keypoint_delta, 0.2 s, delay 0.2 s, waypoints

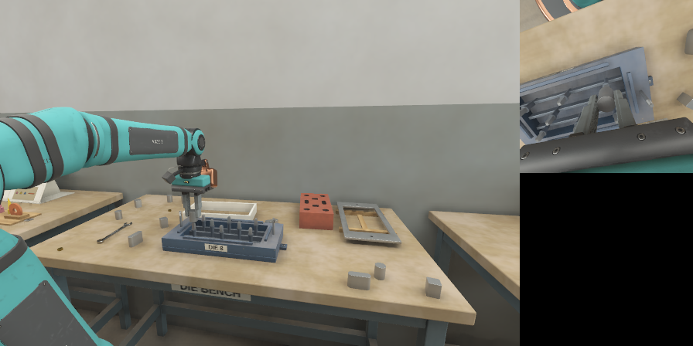R -216 294 762, 0 100 0, -96 0 28, 25. Camera 408, 0 21 98, 100 1 0

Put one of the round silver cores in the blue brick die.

R500512499476499515523499488
